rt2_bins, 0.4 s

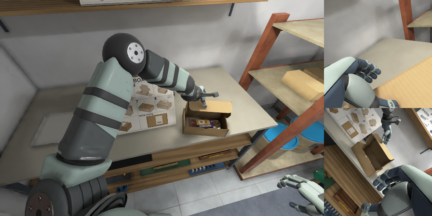R 403 -219 201, 17 19 -97, 64 72 26, 37, tips 13 14 104, 18 64 105, 4 64 105, -10 64 102. L 657 138 201, 30 -40 -86, -88 -46 -10, 57, tips 13 -5 104, 17 -74 105, 4 -74 105, -10 -74 103. Base. Head 33 47. Camera 121 42 681, 57 37 -73, 54 -84 0

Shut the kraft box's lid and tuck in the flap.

0 128 128 128 128 128 128 137 128 128 128 128 128 128 128 128 128 128 128 128 109 116 98 124 135 128 72 128 129 128 128 128 128 128 128 128 128 128 128 128 128 128 128 128
